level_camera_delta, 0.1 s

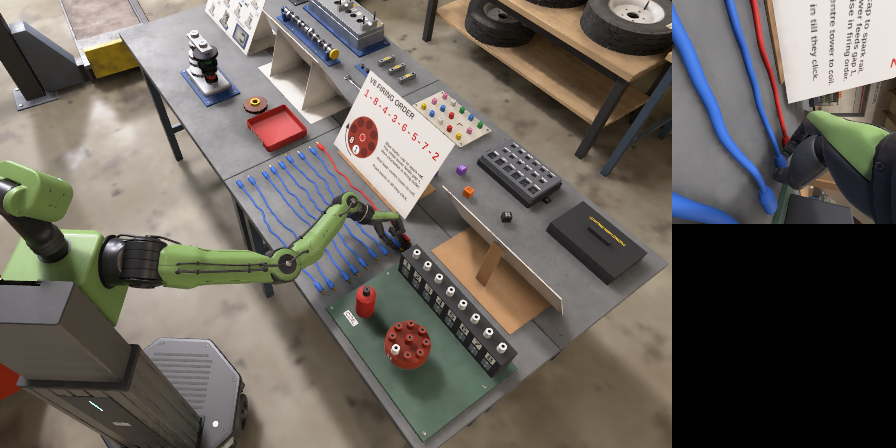R 195 1281 849, 45 68 -58, 79 0 61, 3, tips 15 34 124, 16 60 125, 6 44 71, -10 41 63. Base. Camera 2113, 0 81 58, 100 0 0

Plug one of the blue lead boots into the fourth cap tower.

R500500500500500500497t502519493i503481492m500500497r500500496 B500500500
